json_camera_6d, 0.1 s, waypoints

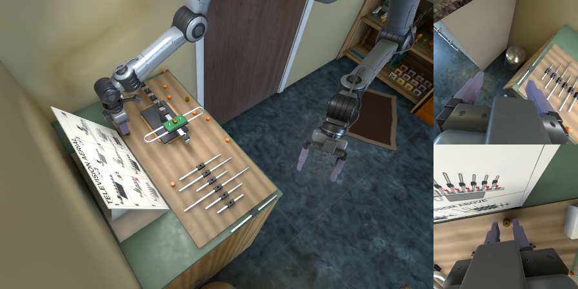R -374 -67 1101, -4 54 84, -60 -68 41, 31. L 311 84 862, -24 92 31, -94 -30 15, 94. Base. Camera 967, 4 -54 -84
{"right": {"position": [-0.374, -0.067, 1.101], "rotation": [-0.797, 0.491, -0.352, -0.603, -0.684, 0.410], "gripper": 0.031}, "left": {"position": [0.311, 0.084, 0.862], "rotation": [-0.236, 0.254, -0.938, -0.941, -0.302, 0.154], "gripper": 0.094}, "base": [0.000, 0.000, 0.000]}

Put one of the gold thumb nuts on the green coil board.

{"right": {"position": [-0.374, -0.056, 1.118], "rotation": [-0.792, 0.499, -0.351, -0.609, -0.681, 0.407], "gripper": 0.031}, "left": {"position": [0.310, 0.083, 0.862], "rotation": [-0.239, 0.262, -0.935, -0.939, -0.307, 0.154], "gripper": 0.094}, "base": [0.001, 0.000, 0.001]}
